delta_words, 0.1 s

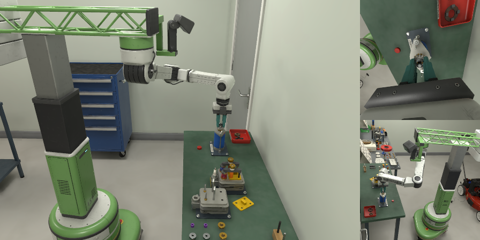R 223 648 1281, -1 100 0, 100 1 -2, 21. Base. Camera 807, 0 44 90, 100 0 0

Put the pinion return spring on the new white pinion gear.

R down 1 tipaway 0 open 15 B500500500
